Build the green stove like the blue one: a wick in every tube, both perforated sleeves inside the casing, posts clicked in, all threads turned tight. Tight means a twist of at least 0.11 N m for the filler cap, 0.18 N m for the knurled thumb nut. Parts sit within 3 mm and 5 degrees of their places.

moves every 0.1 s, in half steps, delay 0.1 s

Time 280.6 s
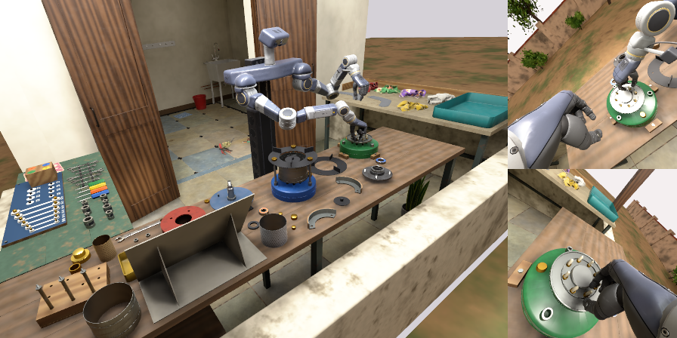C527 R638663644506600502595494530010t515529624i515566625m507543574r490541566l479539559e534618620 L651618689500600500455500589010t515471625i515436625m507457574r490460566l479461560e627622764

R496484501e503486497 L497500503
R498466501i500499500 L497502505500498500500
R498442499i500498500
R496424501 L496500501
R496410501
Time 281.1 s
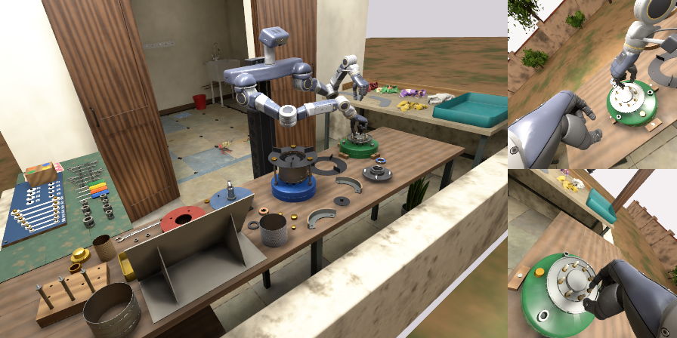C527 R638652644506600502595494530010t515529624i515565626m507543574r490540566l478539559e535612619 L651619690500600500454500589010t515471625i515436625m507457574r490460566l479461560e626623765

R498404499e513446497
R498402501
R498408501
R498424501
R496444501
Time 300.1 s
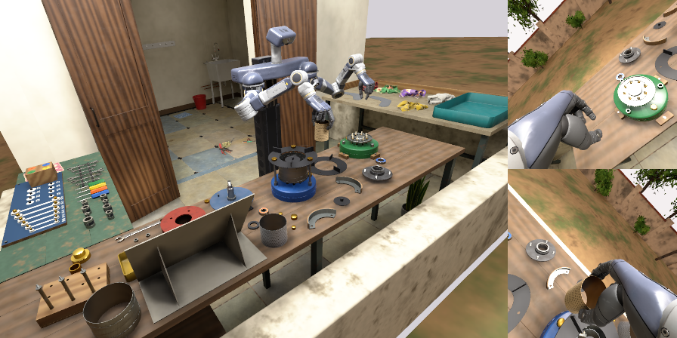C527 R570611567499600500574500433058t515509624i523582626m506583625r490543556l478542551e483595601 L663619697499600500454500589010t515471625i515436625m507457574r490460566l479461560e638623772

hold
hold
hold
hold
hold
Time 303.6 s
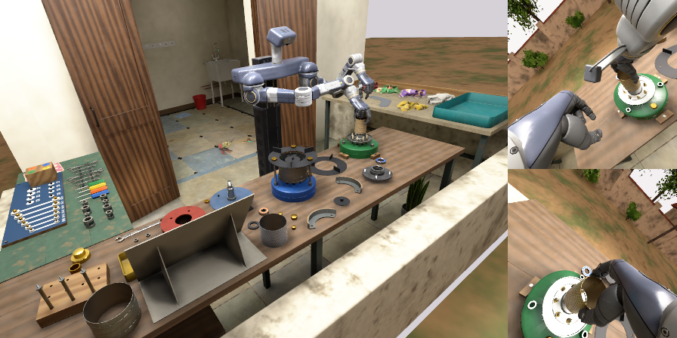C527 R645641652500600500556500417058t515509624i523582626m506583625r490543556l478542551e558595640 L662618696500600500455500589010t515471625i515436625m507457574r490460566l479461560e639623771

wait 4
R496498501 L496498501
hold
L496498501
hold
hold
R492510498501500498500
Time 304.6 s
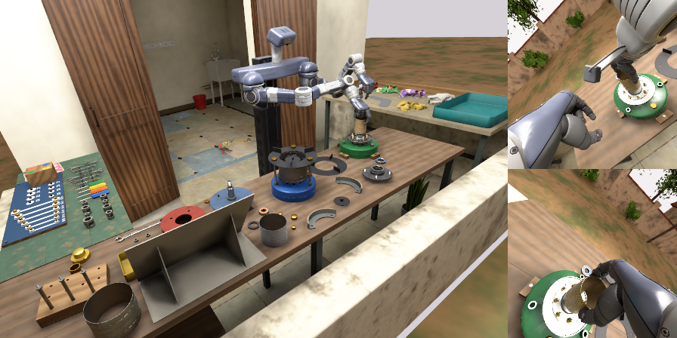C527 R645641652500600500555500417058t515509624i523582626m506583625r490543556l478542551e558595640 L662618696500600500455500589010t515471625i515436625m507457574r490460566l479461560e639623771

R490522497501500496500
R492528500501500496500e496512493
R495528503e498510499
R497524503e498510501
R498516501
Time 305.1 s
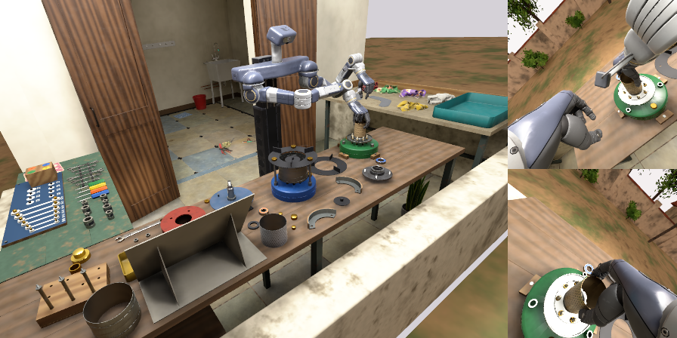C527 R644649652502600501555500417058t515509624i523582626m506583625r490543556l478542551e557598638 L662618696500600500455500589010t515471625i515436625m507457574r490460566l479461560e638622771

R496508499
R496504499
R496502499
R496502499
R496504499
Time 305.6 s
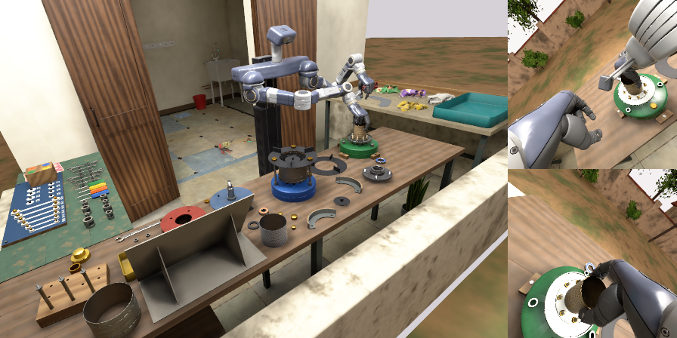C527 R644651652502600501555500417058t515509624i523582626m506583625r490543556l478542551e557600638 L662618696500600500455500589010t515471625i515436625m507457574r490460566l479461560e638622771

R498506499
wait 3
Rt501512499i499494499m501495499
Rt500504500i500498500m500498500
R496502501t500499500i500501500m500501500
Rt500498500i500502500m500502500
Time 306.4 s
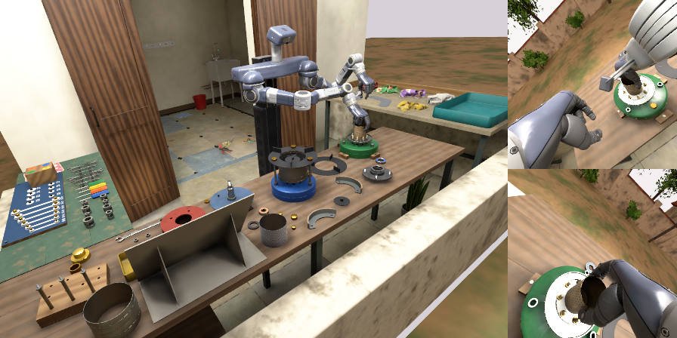C527 R644651652502600501555500417060t516508624i524583626m506583625r490543556l478542551e557600638 L662618696500600500455500589010t515471625i515436625m507457574r490460566l479461560e638622771

Rt500498500i500503500m500504500
Rt500497500i500504500m500504500
Rt499489500i500512500m500512500r500500503l501498502
Rt499491500r500499504l501497504
Rr500498507l500499504
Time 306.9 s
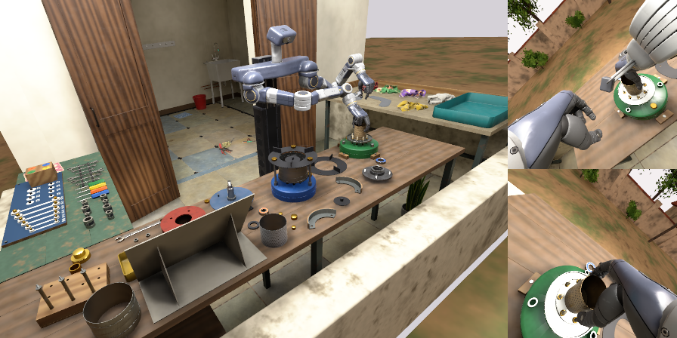C527 R644652652502600501555500417079t515499625i524593626m506593625r490542558l478541552e557600638 L662618696500600500455500589010t515471625i515436625m507457574r490460566l479461560e638622771

Rr500500504l500499503
Rr500500503
Rr500500502l500500502
Rt500501500r500500502l500500502
Rr500500502
Rl501500502
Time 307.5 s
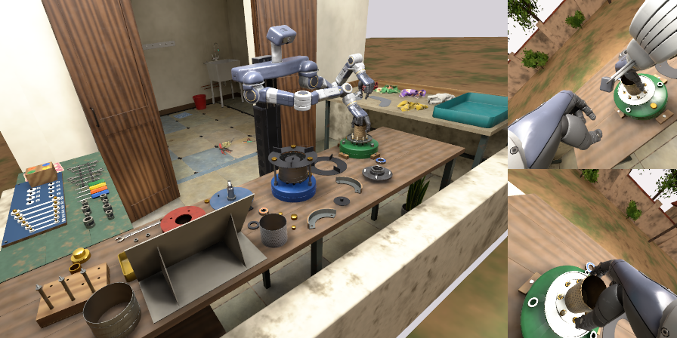C527 R644652652502600501555500417085t515497624i524596626m506597625r490541565l478539558e557600638 L662618696500600500455500589010t515471625i515436625m507457574r490460566l479461560e638622771

R496496499r500499501
R496484499
R498472501
R498464501
R492460500
R470456490
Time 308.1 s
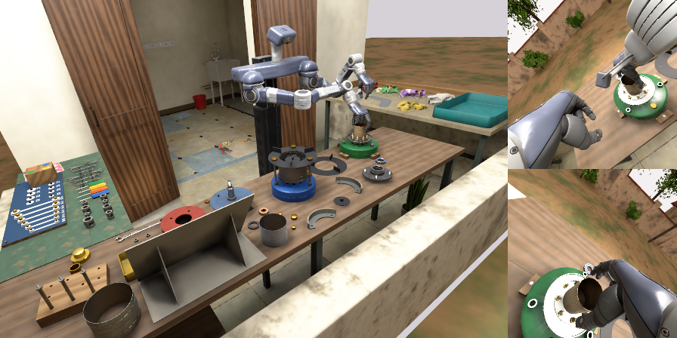C527 R644646652502600501555500417085t515497624i524596626m506597625r490540566l479540559e557597638 L662618696500600500455500589010t515471625i515436625m507457574r490460566l479461560e638622771

R446454479e468474450
R421456469
R405460462500498500500
R399464461
R399466461501498502500e430492438
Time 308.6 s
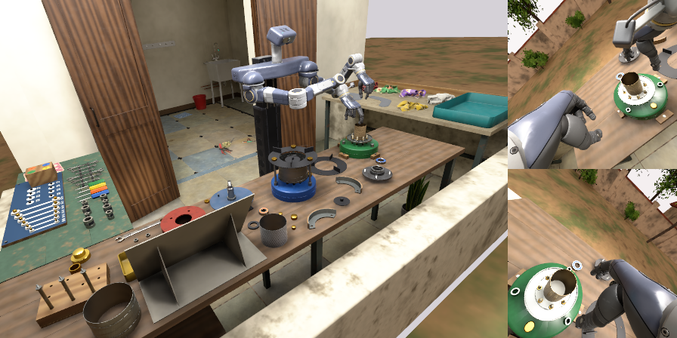C527 R626635644503600501556499417085t515497624i524596626m506597625r490540566l479540559e543593620 L662618696500600500455500589010t515471625i515436625m507457574r490460566l479461560e638622771

R400466463e424486443
R398466463e421490448
R397472460e413492452
R395478458499498502500
R395484460
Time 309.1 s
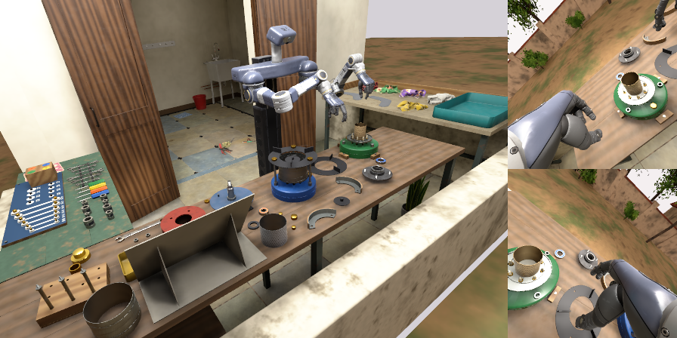C527 R599627634502600501557500418085t515497624i524596626m506597625r490540566l479540559e520591606 L662619696500600500455500589010t515471625i515436625m507457574r490460566l479461560e638622771

R395488460e396490472
R395494460e381476479
R395498460e377492488
R395498460e372514497
R395500460501498502500e373526510
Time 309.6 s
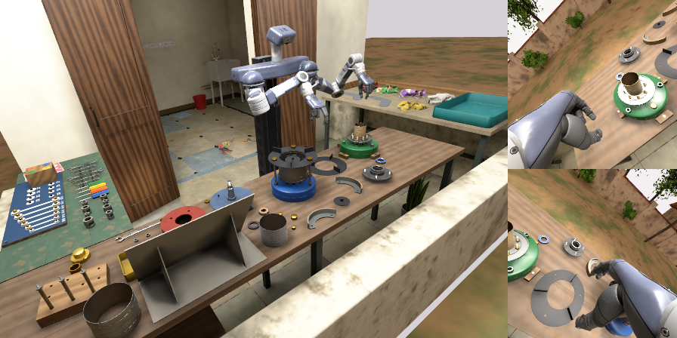C527 R571624622502600501557499418085t515497624i524596626m506597625r490540566l479540559e487590601 L662618696500600500455500589010t515471625i515436625m507457574r490460566l479461560e638622771

R395500460e372528524
R395500460
R395498460
R395496460
R395494460498498501500e388538578
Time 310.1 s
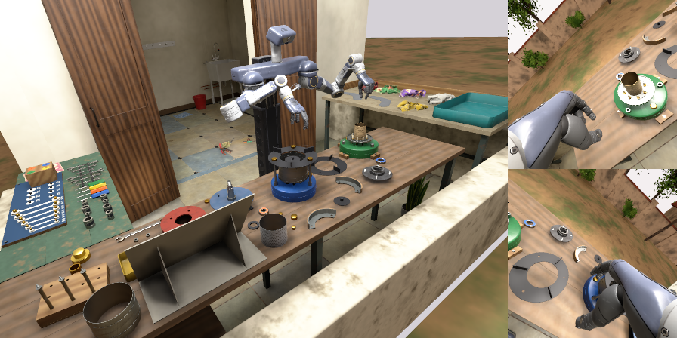C527 R543624611501600501558500419085t515497624i524596626m506597625r490540566l479540559e453601613 L662618696500600500455500589010t515471625i515436625m507457574r490460566l479461560e638622771

R395492458e401536585
R395488460e419536588
R397486460e436534584
R397484460e453536576
R397484460499498502500e468538564
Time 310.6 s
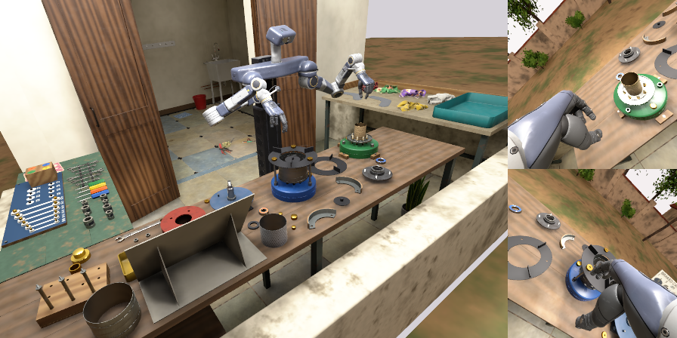C527 R515621599501600500559499419085t515497624i524596626m506597625r490540566l479540559e432611636 L662618696500600500455500589010t515471625i515436625m507457574r490460566l479461560e638622771

R397484460
R403486462
R418488468
R438490477
R464494488
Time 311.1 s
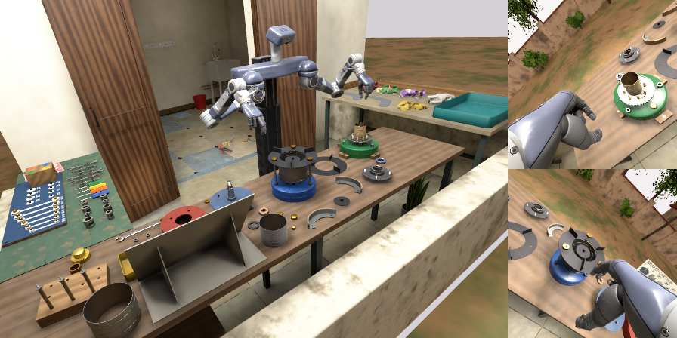C527 R490618589501600500559500420085t515497624i524596626m506597625r490540566l479540559e427617647 L662618696500600500455500589010t515471625i515436625m507457574r490460566l479461560e638622771

hold
hold
R499498502
hold
hold
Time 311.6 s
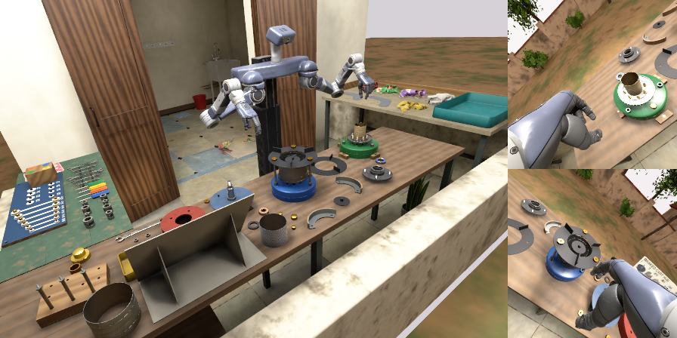C527 R487617588500600500560500420085t515497624i524596626m506597625r490540566l479540559e427616647 L662618696500600500455500589010t515471625i515436625m507457574r490460566l479461560e638622771

hold
hold
R501500502
R503500503
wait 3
B500499500
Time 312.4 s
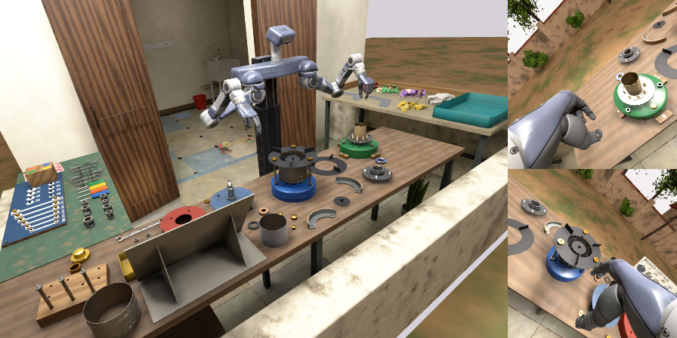C527 R488617588500600500559500420085t515497624i524596626m506597625r490540566l479540559e427616647 L662618696500600500455500589010t515471625i515436625m507457574r490460566l479461560e638622771

B500494500
B501488500
B502481500
B502475500
B502469500
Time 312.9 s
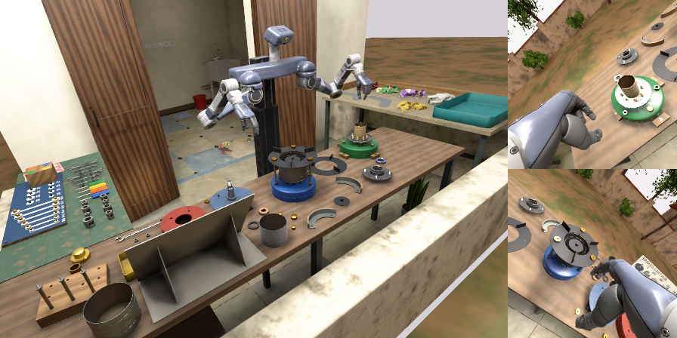C527 R482617584500600500559500420085t515497624i524596626m506597625r490540566l479540559e421616642 L656619692500600500455500589010t515471625i515436625m507457574r490460566l479461560e632622767

B503463500
B504458500
B504453500
B504449499
B504444499
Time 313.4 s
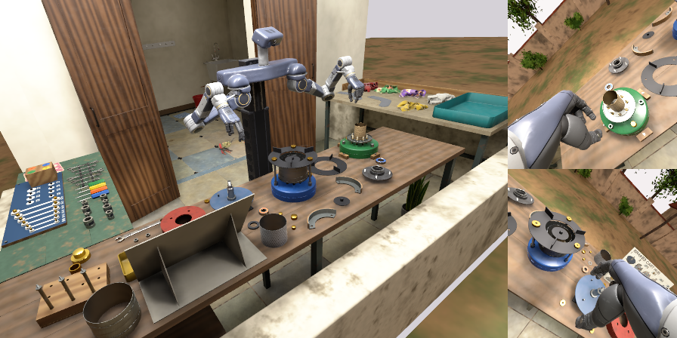C527 R463617570500600500559500420085t515497624i524596626m506597625r490540566l479540559e402616628 L637619677500600500455500589010t515471625i515436625m507457574r490460566l479461560e613622753

B505440500
B505437500
L496498499 B505435500
B505432499
B506430500
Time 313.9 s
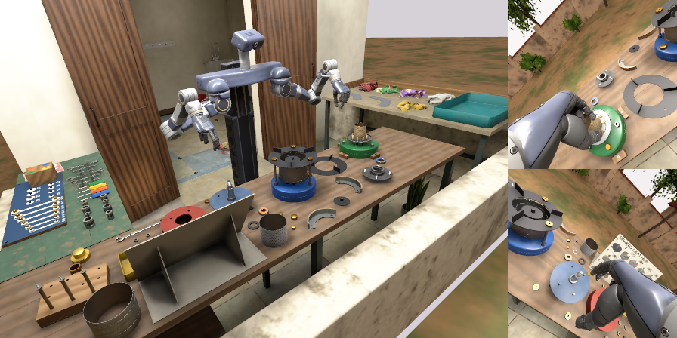C527 R434617549500600500559500419085t515497624i524596626m506597625r490540566l479540559e374616608 L608618656500600500455500589010t515471625i515436625m507457574r490460566l479461560e585622732

B506428500
B506428500
B506428499
B506429499
B505429500
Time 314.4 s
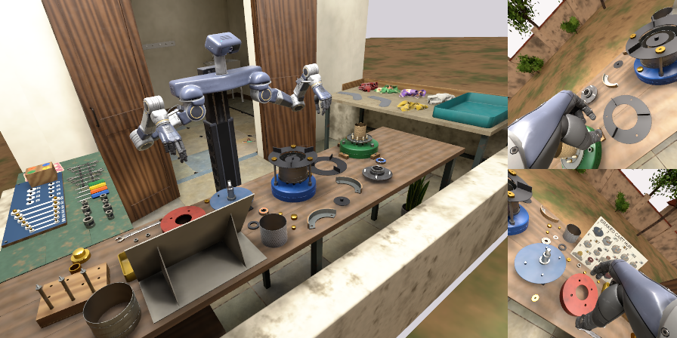C527 R402617525500600500559500419085t515497624i524596626m506597625r490540566l479540559e342616585 L576618633500600500456500590010t515471625i515436625m507457574r490460566l479461560e553622708

B505431500
B505433500
B506436499
B505439499
B505443500
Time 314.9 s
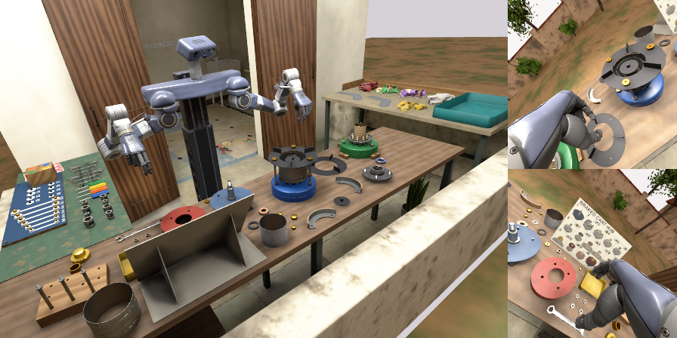C527 R373618504500600500559500419085t515497624i524596626m506597625r490540566l479540559e313616563 L547618611501600500456500590010t515471625i515436625m507457574r490460566l479461560e524622686

B504447500
B504451500
B503456500
B503462500
B503467499
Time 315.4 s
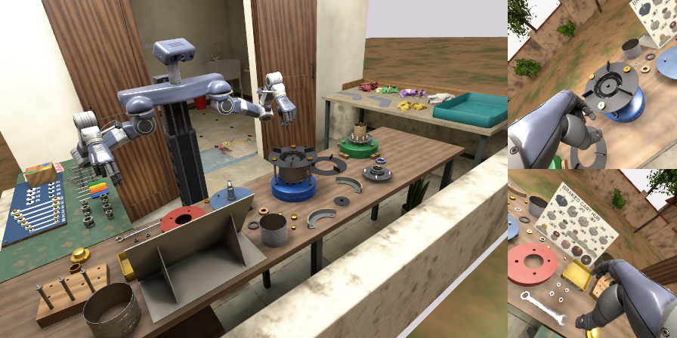C527 R352618489500600500559500419085t515497624i524596626m506597625r490540566l479540559e292616548 L526618596501600500456500590010t515471625i515436625m507457574r490460566l479461560e503622671

B502473500
B502479500
B501485500
B501492500
hold
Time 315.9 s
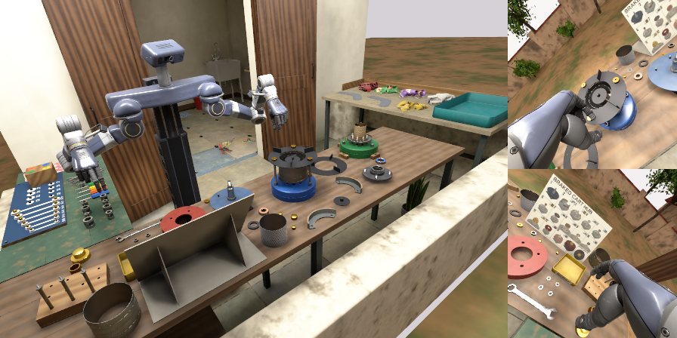C527 R343618483500600500559500419085t515497624i524596626m506597625r490540566l479540559e283616542 L518618589501600500456500590010t515471625i515436625m507457574r490460566l479461560e495622665

hold
hold
hold
hold
L491498471t500501500i500498500
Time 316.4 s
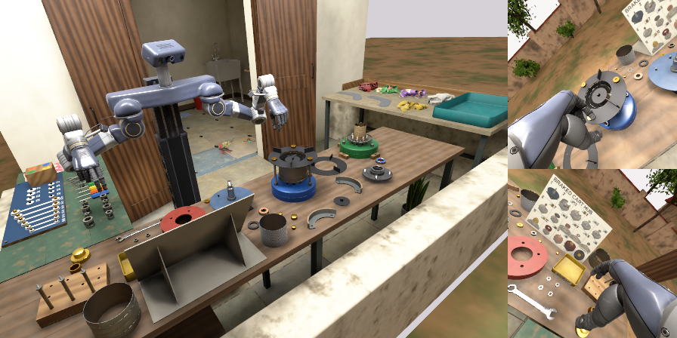C527 R344617483500600500559500419085t515497624i524596626m506597625r490540566l479540559e284616542 L518618590500600500456500590010t515471625i515436625m507457574r490460566l479461560e495622665

L489500439500498500500t500510500i500490500
L488500414t500518500i500482500
L486500399500496500500t500524500i500476500
L483498394t500526500i500475500e544464427
L481498393t500524498i500477498
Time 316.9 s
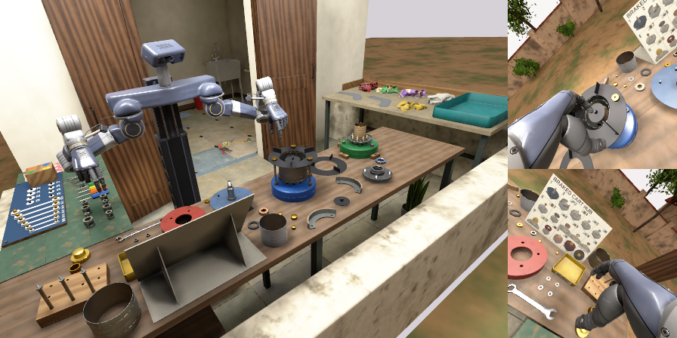C527 R344618483500600500559500419085t515497624i524596626m506597625r490540566l479540559e284617542 L515618566500600501454499589051t515498625i515408626m506457574r490460566l479461560e506616649

L481498393498496499500
L483500394
L483498394
L483498394500498500500
L483498394498496499500e504468408
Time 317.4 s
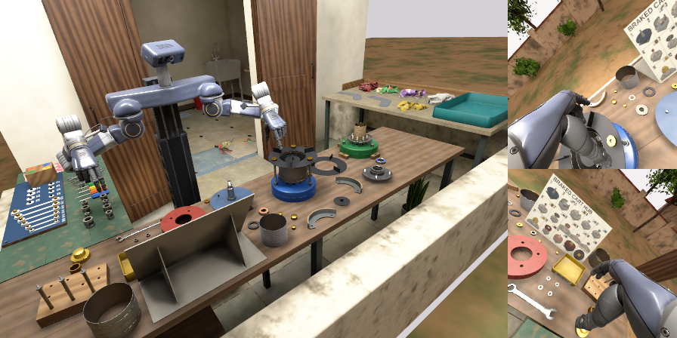C527 R344617483500600500559500419085t515497624i524596626m506597625r490540566l479540559e284617542 L511618536499600501452499588072t515512623i515394624m506457574r490460566l479461560e512608624

L482500396499496498500
L482508398499496498500
L482518398
L485532401498498499500
L487546408498496499500e473502429
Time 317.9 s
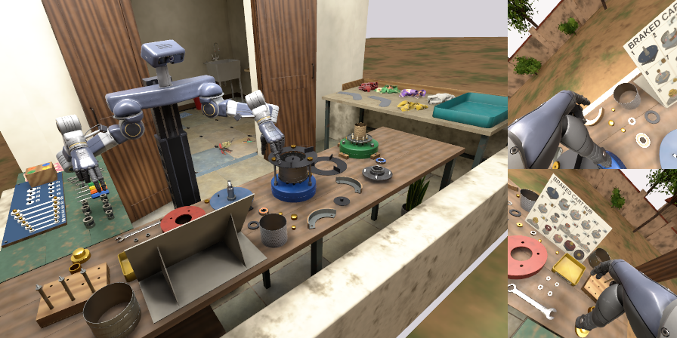C527 R344617483500600500559500419085t515497624i524596626m506597625r490540566l479540559e283617542 L506622508500600501450499586072t515513623i515394624m506457574r490460566l479461560e508603600

L489562416e471512438
L489572425498496499500e469518444
L490580429
L490582429498498499500
L489582431498498499500
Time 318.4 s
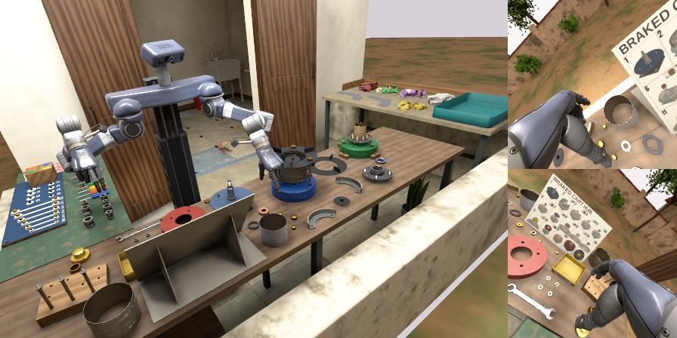C527 R344617483500600500559500419085t515497624i524596626m506597625r490540566l479540559e283617542 L503642485500600501447500585072t515513623i515394624m506457574r490460566l479461560e499608584

L490580435498496499500
L494568447
L496550462
L501528482
L501510496
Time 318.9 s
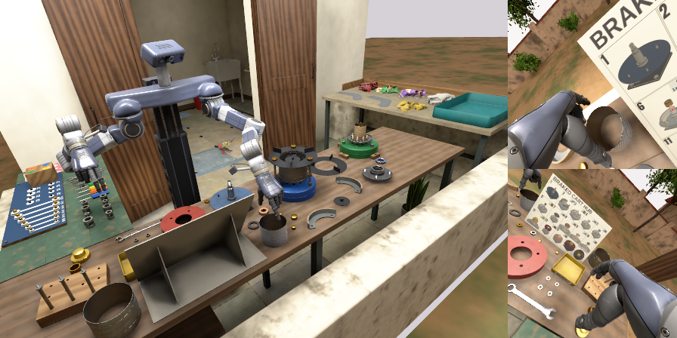C527 R344618483500600500559500419085t515497624i524596626m506597625r490540566l479540559e283617542 L501657472500600500446500584072t515513623i515394624m506457574r490460566l479461560e489611573

hold
hold
hold
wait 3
L505498505
L507500506
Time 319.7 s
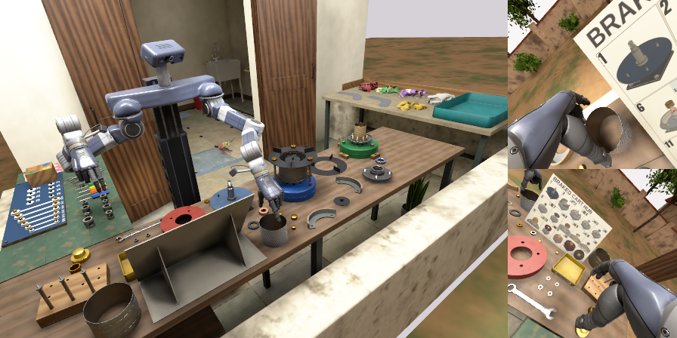C527 R344618483500600500559500419085t515497624i524596626m506597625r490540566l479540559e283617542 L501657472500600500446500584072t515513623i515394624m506457574r490460566l479461560e489612573

hold
L501498504
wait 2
Li500499500m500500501
Lt500506497i501492496m499496512r500500504l500501501
Lt498514493i504484491m498473535r498491529l500501514
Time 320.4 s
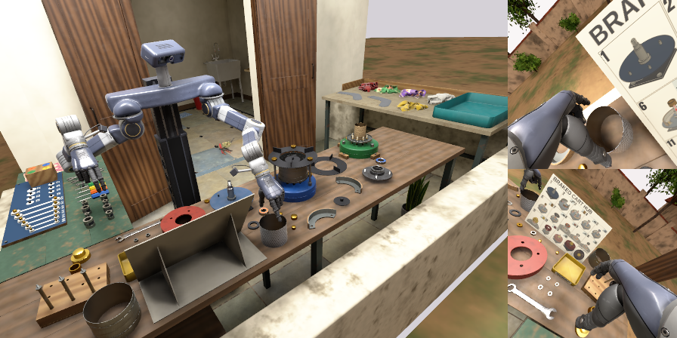C527 R344618483500600500559500419085t515497624i524596626m506597625r490540566l479540559e283617542 L501657472500600500446500584073t515513623i515394623m506457575r490460566l479461560e489612573

Lt498520487i505479486m497435537r495457547l497480540
Lt499517487i504482486m499423518r494425535l492438538
Lt500510491i503489490m500447499r498428510l490417506
Lt501504495i501496495m500474491r502453491l494442486
Lr503479491l499476484
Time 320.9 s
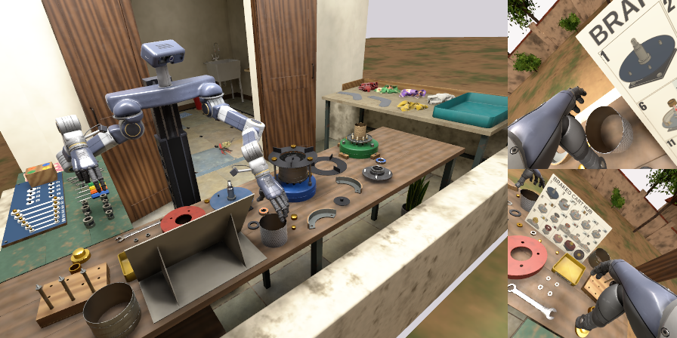C527 R344618483500600500559500419085t515497624i524596626m506597625r490540566l479540559e283617542 L501657472500600500446500584096t514536608i521370608m504377611r485383612l470389597e489612573

Lm500495498r502491494l500493493
L503508503t501496505i500505504m500503504r500503503l501500500
L508524500r500505504
L509534498t500496504i500504504m500505504
L509536498t500498500i501500500m500501500e491506494
